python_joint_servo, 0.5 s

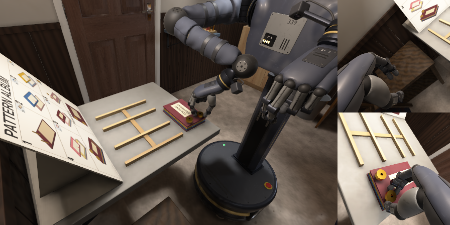R joints 84 7 -105 111 61 -110 152, 416 -16 44, 1 0 -100, 69 -73 0, 21, tips 16 28 124, 24 64 125, 6 64 125, -10 43 56, -22 42 51. L joints 83 66 -63 134 68 -91 63, 450 236 235, 0 0 -100, -100 0 0, 34, tips 15 -23 125, 24 -71 126, 6 -71 126, -10 -40 66, -21 -39 60. Torso joints 688. Base. Camera 800 366 451, -42 -67 -61, -86 51 4
right.servo_j([1.474, 0.124, -1.839, 1.942, 1.070, -1.921, 2.649])
right.gripper.move(0.021)
right.move_thumb(0.016, 0.028, 0.124)
right.move_index(0.024, 0.064, 0.125)
right.move_middle(0.006, 0.064, 0.125)
right.move_ring(-0.010, 0.043, 0.056)
right.move_little(-0.022, 0.042, 0.051)
left.servo_j([1.443, 1.155, -1.104, 2.335, 1.186, -1.587, 1.106])
left.gripper.move(0.034)
left.move_thumb(0.015, -0.023, 0.125)
left.move_index(0.024, -0.071, 0.126)
left.move_middle(0.006, -0.071, 0.126)
left.move_ring(-0.010, -0.040, 0.066)
left.move_little(-0.021, -0.039, 0.060)
torso.move(0.688)
base.move(0.000, 0.000, 0.000)

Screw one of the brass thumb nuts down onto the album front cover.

right.servo_j([1.542, 0.208, -1.827, 2.058, 1.037, -1.876, 2.505])
right.gripper.move(0.074)
right.move_thumb(0.016, -0.001, 0.124)
right.move_index(0.024, 0.094, 0.126)
right.move_middle(0.006, 0.094, 0.125)
right.move_ring(-0.010, 0.041, 0.061)
right.move_little(-0.021, 0.040, 0.056)
left.servo_j([1.443, 1.143, -1.107, 2.335, 1.180, -1.593, 1.115])
left.move_thumb(0.015, -0.022, 0.125)
